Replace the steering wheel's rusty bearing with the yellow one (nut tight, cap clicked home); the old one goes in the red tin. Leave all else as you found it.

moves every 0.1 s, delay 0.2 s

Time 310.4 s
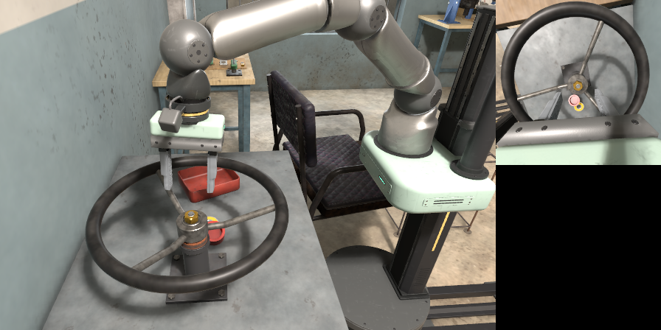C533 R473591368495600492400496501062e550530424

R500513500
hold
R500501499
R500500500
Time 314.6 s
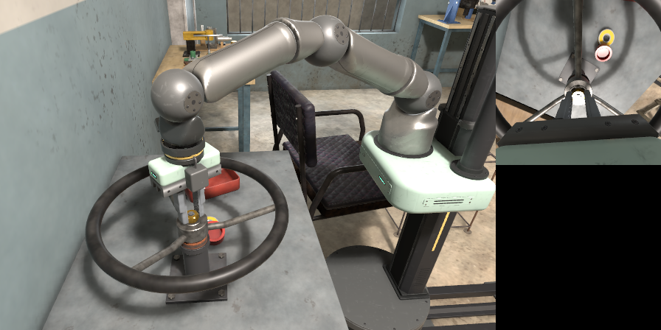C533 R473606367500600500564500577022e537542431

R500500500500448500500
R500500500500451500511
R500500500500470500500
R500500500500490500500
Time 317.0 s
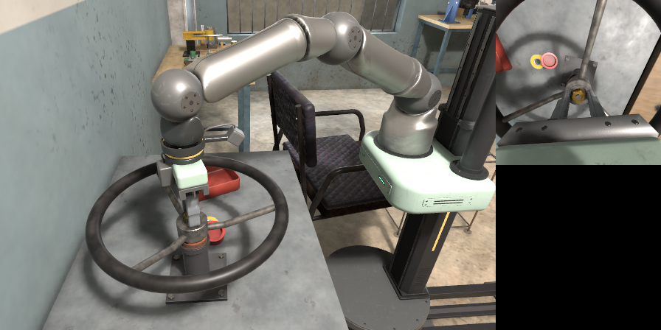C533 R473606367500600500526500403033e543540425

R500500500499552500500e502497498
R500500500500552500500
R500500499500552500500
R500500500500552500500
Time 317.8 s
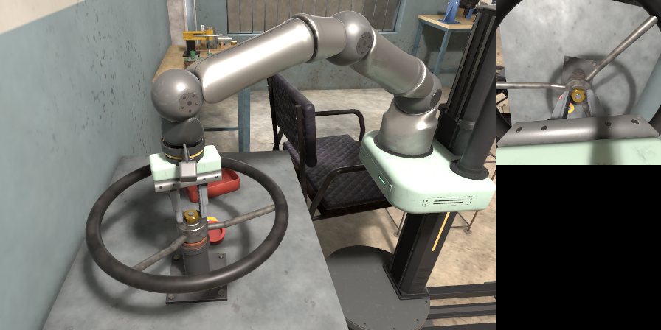C533 R473606368500600500402500478033e546539420

R500500500500529500500
R500500500500510500500
R500500500
R500500500500500500467
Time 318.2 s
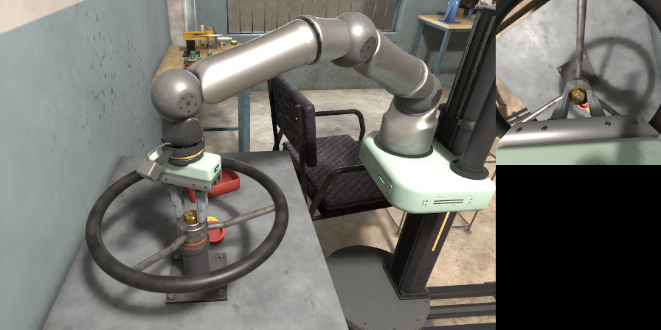C533 R473606367500600500406500534033e548539418

hold
hold
hold
hold
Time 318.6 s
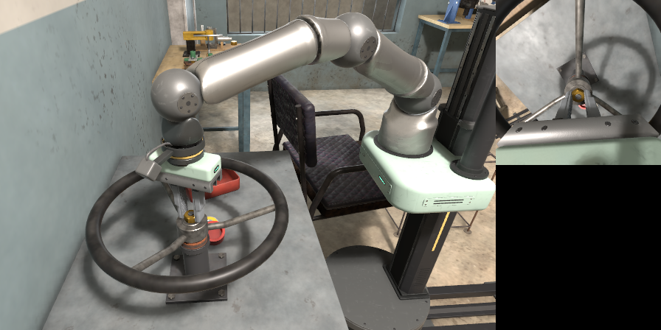C533 R473606367500600500406500534022e548539418

hold
R500500500500478500500
R500500500500455500500
R500500500500448500500
R500500500500448500500
R500500500500448500500
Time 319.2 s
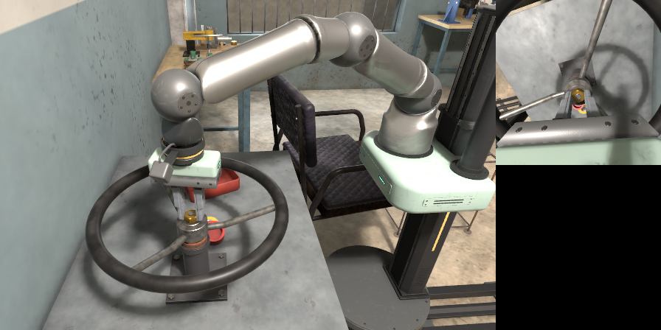C533 R473606367500600500400500491022e547539420

R500500500500448500500
R500500500500447500500
R500500500500447500500
R500500500500448500500
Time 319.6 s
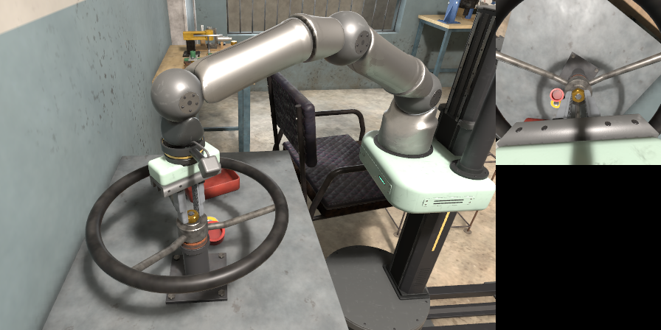C533 R473606367500600500430500429022e545539422

R500500500500448500500
R500500500500448500500
R500500500500448500500e493503508
R500500500500447500500
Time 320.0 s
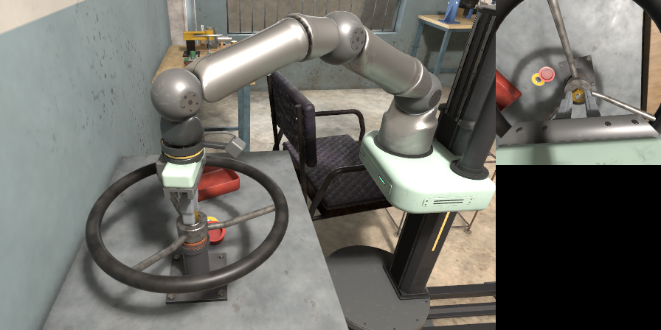C533 R473606367500600500503500400022e543539424

R500500500500447500500
R500500500500448500500
R500500500500448500500
R500500501500448500500
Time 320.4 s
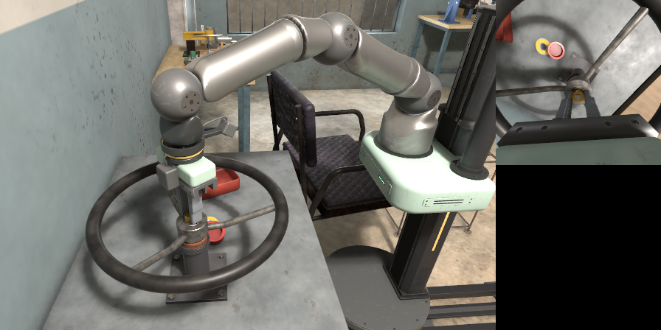C533 R473606367500600500580500441022e540541427

R500500501500447500500
R500500501500447500500
R500500500500448500500
R500500500500448500500
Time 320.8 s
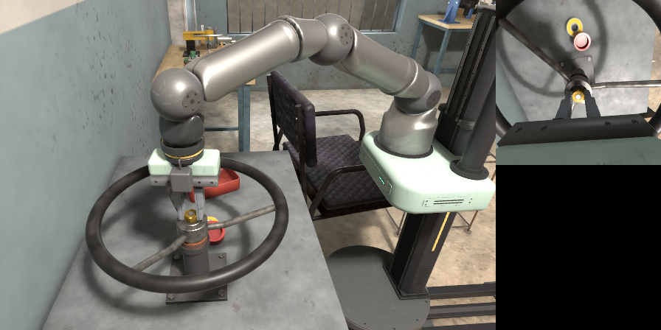C533 R473606367500600500600500507022e539541429

R500500501500448500500
R500500501500448500500
R500500500500448500500
R500500500500447500500
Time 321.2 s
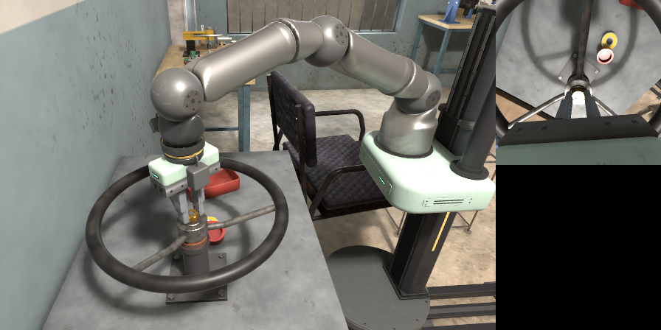C533 R473605367500600500556500583022e537543431

R500500500500451500511
R500500500500470500500
R500500500500490500500
hold
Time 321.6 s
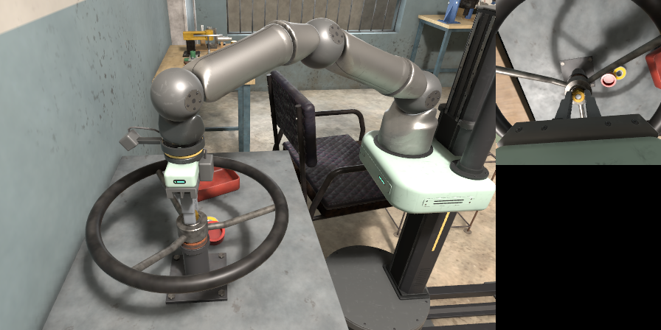C533 R473605368500600500492500600034e536544432

R500500500500504500500
R500500500500522500500
R500500500500542500500
R500500499500551500500e502499498
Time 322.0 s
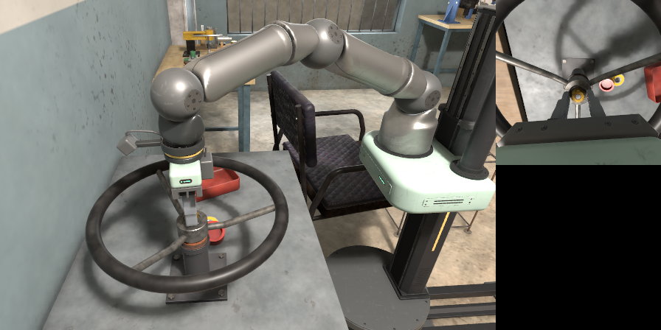C533 R473605368500600500485500599033e536544432

R500500499500552500500
R500500500500552500500
R500499501500552500500
R500500500500553500500
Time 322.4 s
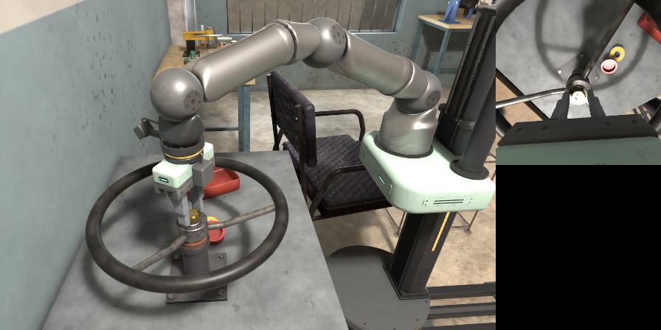C533 R473606367500600500553500585033e537543431

R500500500500552500500
R500500500500552500500
R500500500500553500500
R501500499500552500500
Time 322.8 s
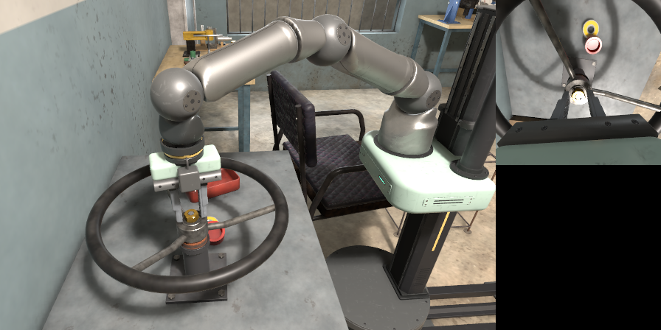C533 R473605367500600500598500520033e539541429

R501500500500552500500
R500500500500553500500
R500500500500552499500
R500500500500552499500
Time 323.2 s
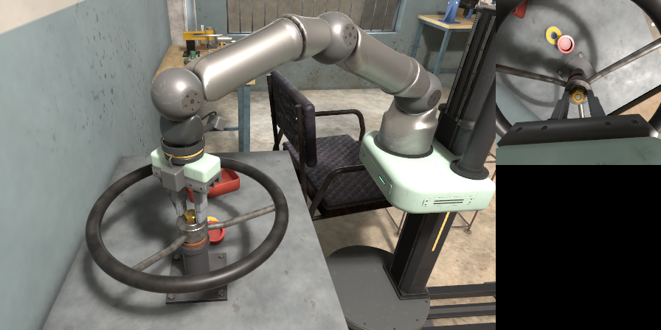C533 R473605368500600500582500443033e541540427

R500500500500552500500
R500500500500552500500
R500500500500553500500
R500500500500553500500
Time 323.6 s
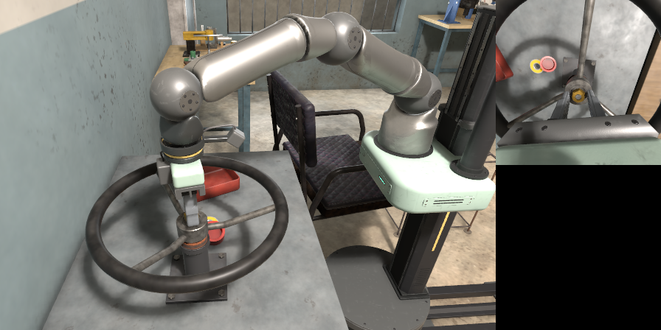C533 R473605367500600500516500401033e543539424

R500500500500552500500e503499498
R500500500500552500500
R500500500500552500500
R500499500500552500500
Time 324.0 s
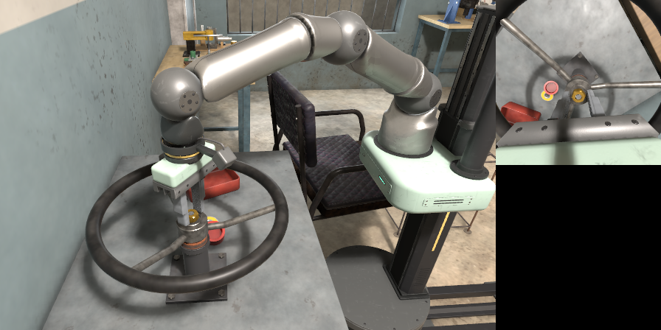C533 R473605367500600500440500420033e545539422

R500500500500552500500
R500500500500552500500
R500500500500549500500
R500500500500530500500
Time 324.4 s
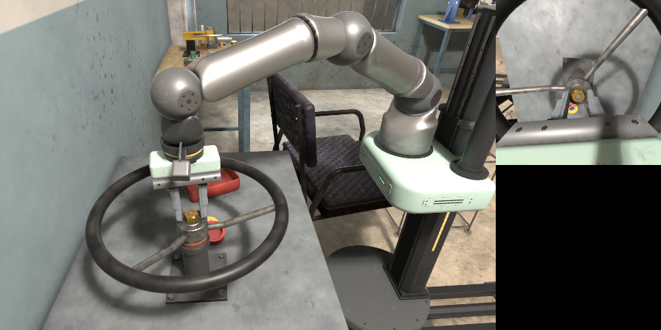C533 R473605367500600500400500498033e547539419

R500500500500510500500
hold
R500500500500500500467
hold
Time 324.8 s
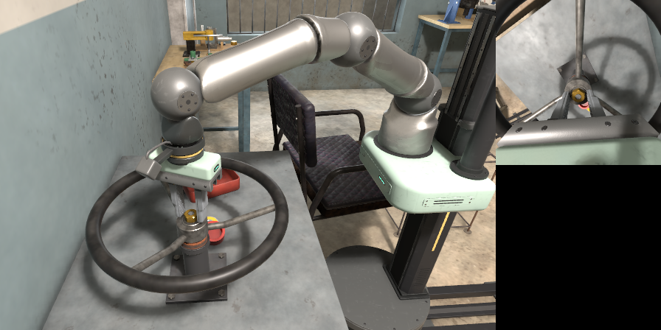C533 R473605367500600500406500535033e548539418

hold
hold
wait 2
R500500500500477500500
R500500500500455500500
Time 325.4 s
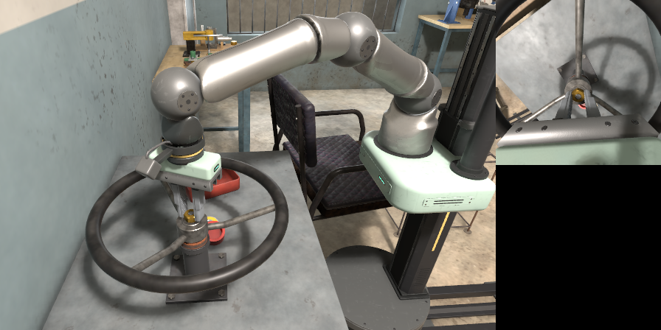C533 R473605367500600500406500534022e548539418

R500500500500448500500
R500500500500448500500
R500500500500448500500
R500500500500448500500
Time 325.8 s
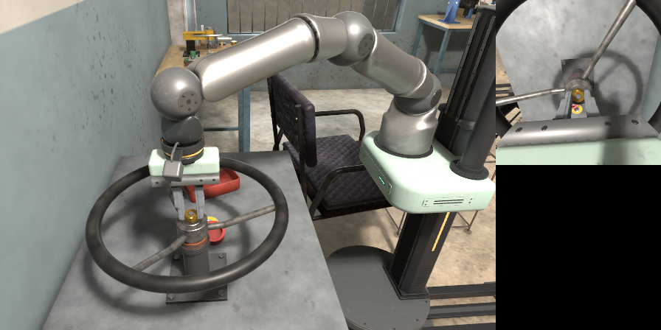C533 R473605367500600500402500481022e546539420

R500500500500447500500
R500500500500447500500
R500500500500448500500
R500500500500448500500
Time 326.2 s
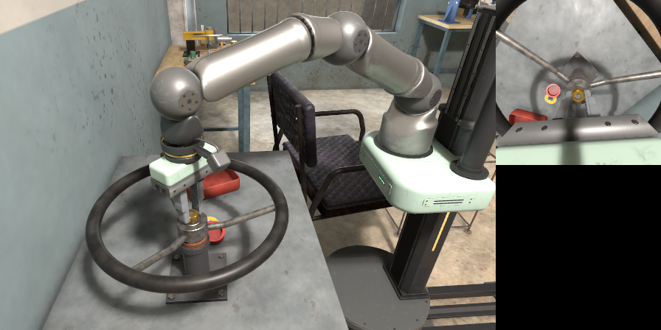C533 R473605367500600500446500416022e545539422

R500500500500448500500
R500500500500448500500
R500500500500447500500
R500500500500447500500e494502508
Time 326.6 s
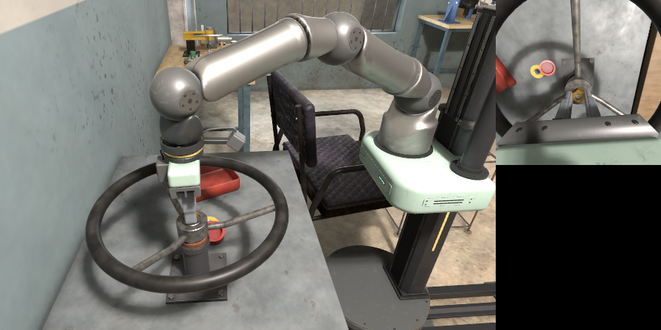C533 R473605367500600500522500403022e543540424

R500500500500448500500
R500500500500448500500
R500500500500447500500
R500500500500448500500
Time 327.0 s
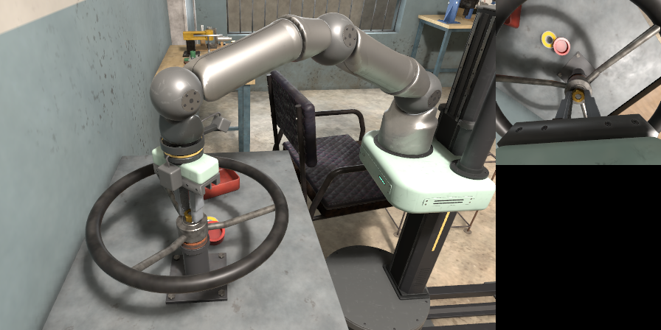C533 R473605367500600500591500458022e540541428

R500500501500448500500
R500500501500448500500
R500500500500448500500
R500500500500447500500
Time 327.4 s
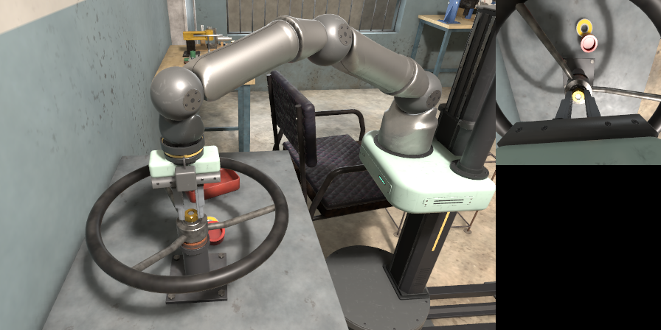C533 R473605367500600500596500527022e539541429

R500500500500447500500
R500500500500448500500
R500500500500448500500
R500500500500451500511
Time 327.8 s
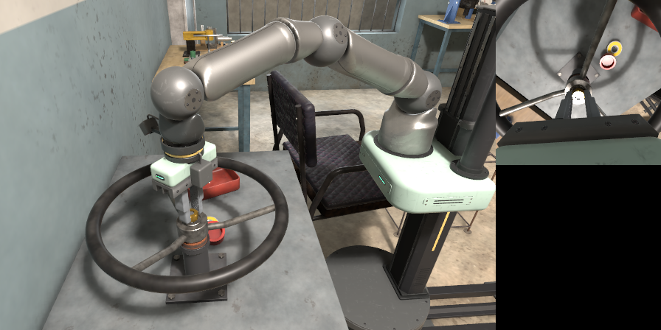C533 R473605367500600500538500592022e537543431

R500500500500470500500
R500500500500490500500
hold
R500500500500504500500
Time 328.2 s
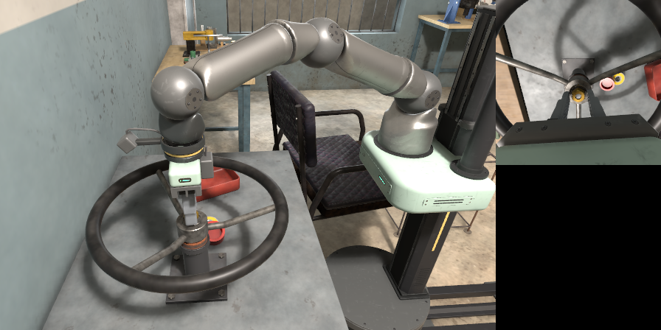C533 R473605367500600500483500598033e536543432

R500500500500523500500
R500500500500542500500
R500500500500551500500e502499497
R500500500500552500500
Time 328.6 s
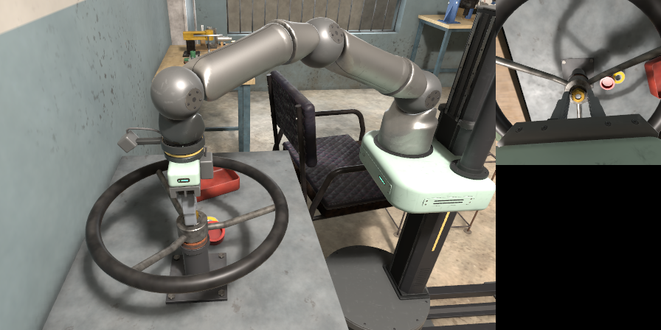C533 R473605368500600500506500600033e537543432

R500500500500552500500
R500500500500552500500
R500500500500552500500
R500500500500552500500
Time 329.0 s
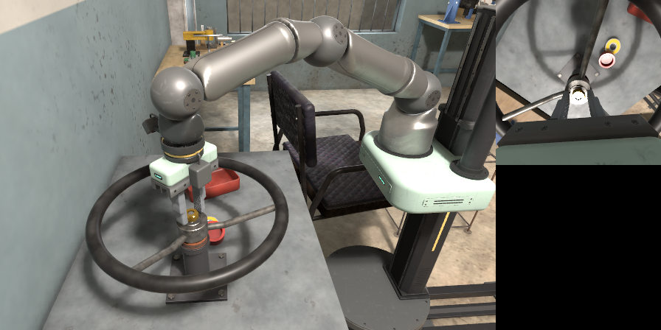C533 R473605367500600500576500565033e538542430

R500500500500553500500
R500500500500553500500
R500500500500552500500
R500500500500552500500
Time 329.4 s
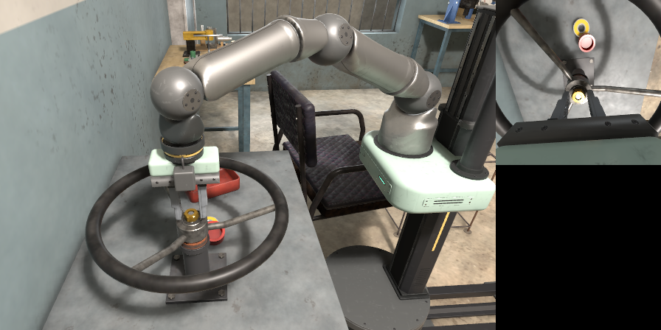C533 R473605368500600500600500500033e540541428

R501500500500552500500
R500500500500552500500
R500500500500552500500
R500500499500553500500e502499498
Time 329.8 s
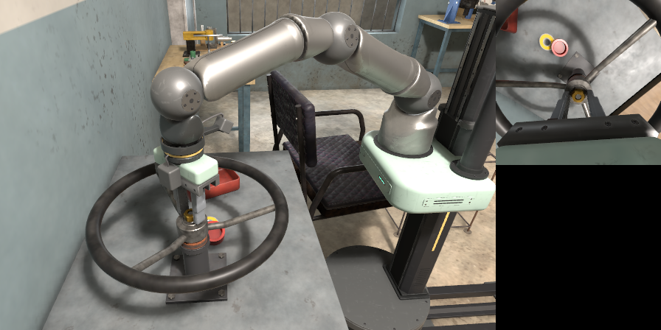C533 R473605367500600500569500428033e542540426

R500500500500552500500
R500500501500552500500
R500500499500553500500
R500500500499552500500
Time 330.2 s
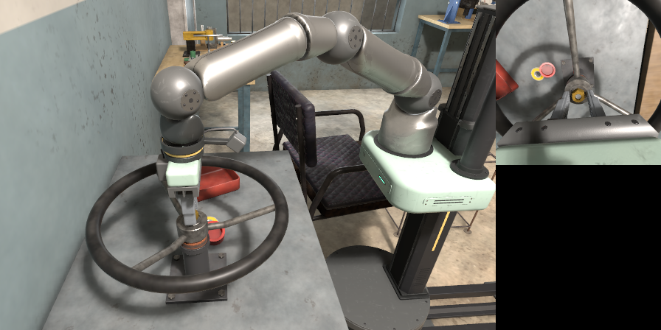C533 R473605368500600500486500401033e543539424

R500501500500552500500
R500499500500552500500
R500500500500552500500
R500500501500553500500
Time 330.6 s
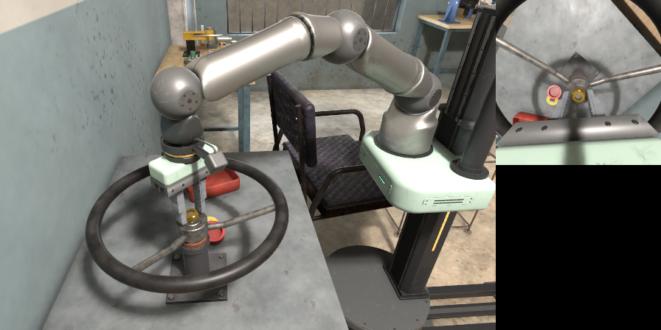C533 R473605367500600500425500434033e545539422

R500500500500553500500
R500500500500548500500
R500500500500530500500
R500500500
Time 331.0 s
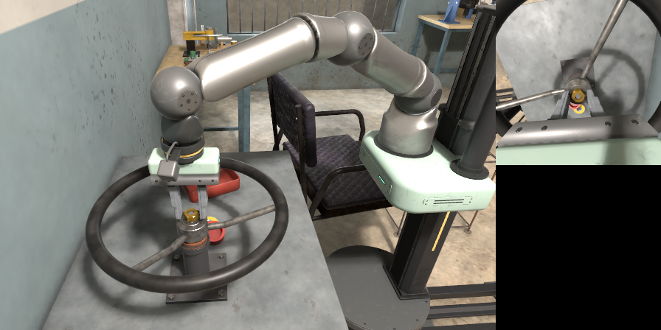C533 R473605367500600500402500517033e547538419

hold
R500500500500500500467
hold
hold
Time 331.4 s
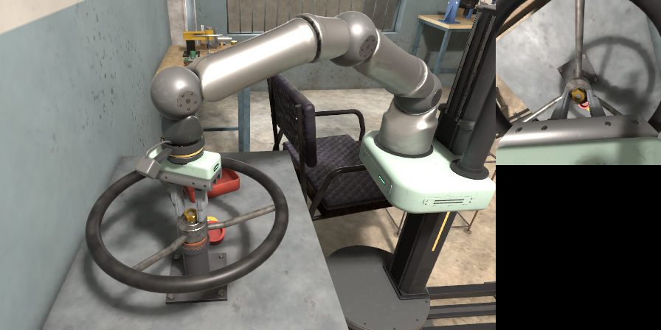C533 R473605367500600500406500534033e547538418

hold
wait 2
R500500500500477500500
R500500500500455500500
R500500500500448500500
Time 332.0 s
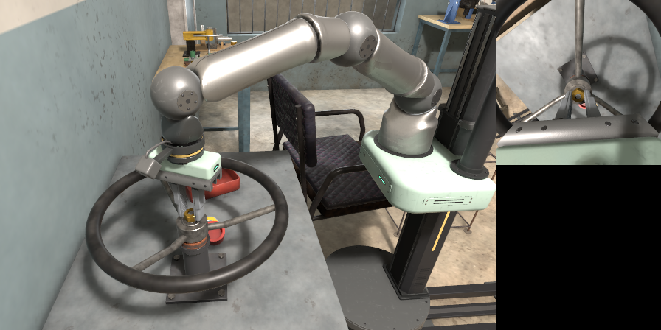C533 R473605367500600500406500535022e547538418

R500500500500448500500
R500500500500448500500
R500500500500448500500
R500500500500447500500
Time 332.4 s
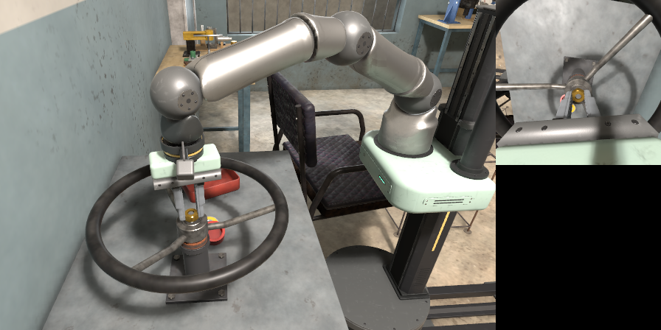C533 R473605367500600500407500462022e546539421

R500500500500447500500
R500500500500448500500
R500500500500448500500
R500500500500448500500
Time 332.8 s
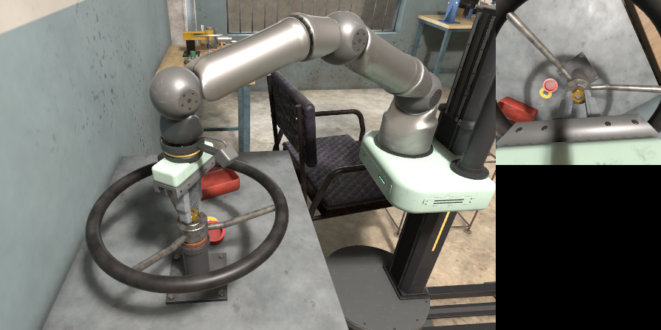C533 R473605367500600500463500407022e544539423

R500500500500447500500
R500500500500447500500
R500500500500448500500e494503508
R500500500500448500500
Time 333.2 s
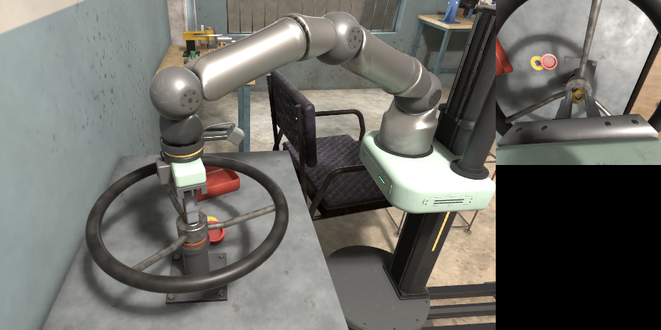C533 R473605367500600500542500409022e542540425

R500500501500448499500
R500500500500448500500
R500500501500448500500
R500500501500448500500
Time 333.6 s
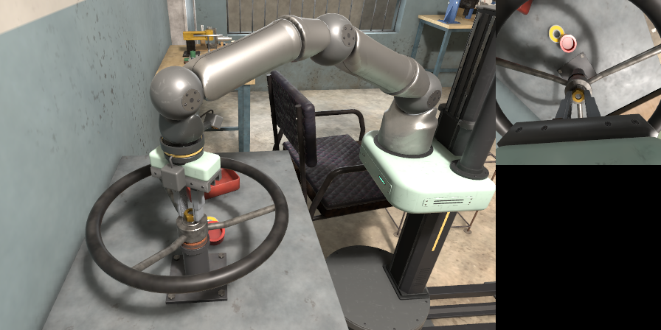C533 R473605367500600500594500467022e540541428

R500500501500447500500
R500500500500447499500
R500500501500448500500
R500500501500448500500
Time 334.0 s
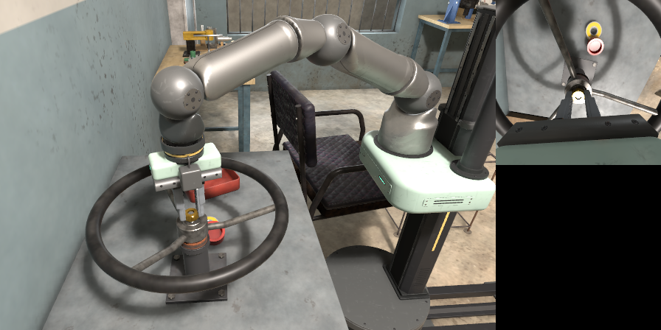C533 R473605367500600500584500554022e538542430

R500500500500448500500
R500500500500448500500
R500500500500451500511
R500500500500470500500
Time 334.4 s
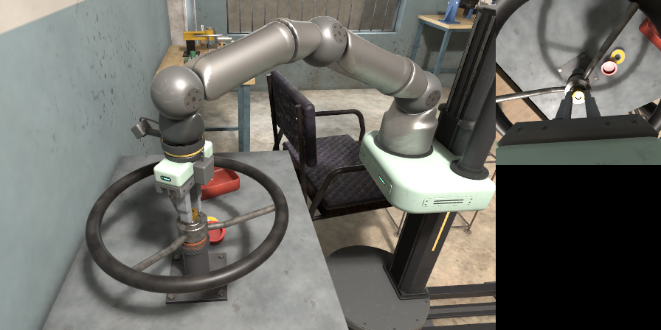C533 R473605367500600500520500598022e536543432

R500500500500490500500
hold
R500500500500504500500
R500500500500522500500
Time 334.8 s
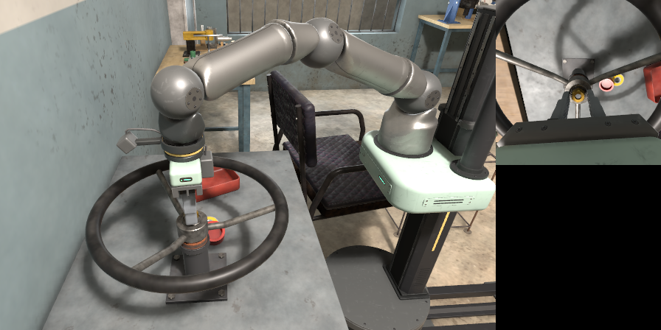C533 R473605367500600500482500598033e536543433

R500500500500542500500
R500500500500551500500
R500500500500552500500e501499497
R500500500500552500500
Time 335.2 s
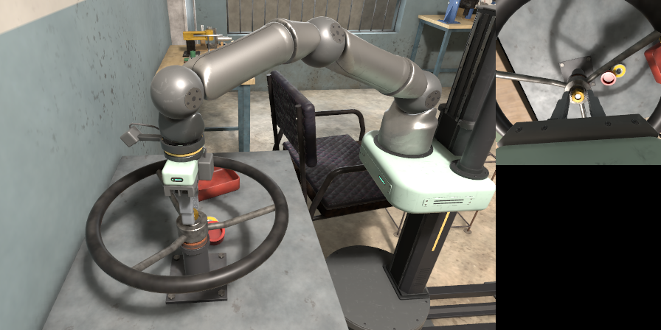C533 R473605368500600500516500599033e537543432

R500500500500552500500
R501500500500553500500
R500500500500553500500
R500500500500552500500
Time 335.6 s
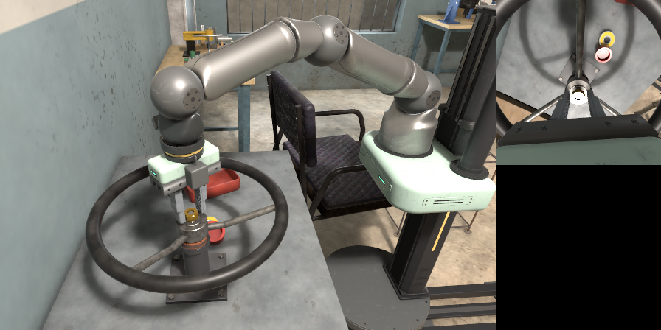C533 R473605367500600500582500557033e538542430

R500500499500552500500
R500499500500552500500
R500500500500552500500
R500500500500552500500
